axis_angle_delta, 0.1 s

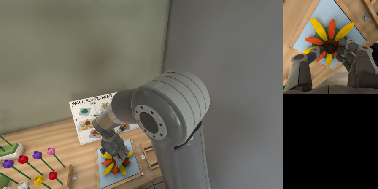R 375 250 65, -4 -5 -100, -62 -78 6, 43, tips 0 -34 176, 30 32 178, 0 32 178, -30 32 178. Base. Camera 27 146 751, 80 -10 -60, -13 -99 0

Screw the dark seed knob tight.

position: 0.0 0.0 0.1; rotation: 0.00 0.00 1.00 25.0; gripper: 4.4; thumb: 0.0 0.0 0.0; index: 0.0 0.0 0.0; middle: 0.0 0.1 0.0; ring: 0.0 0.0 0.0
base: 0.0 0.0 0.0
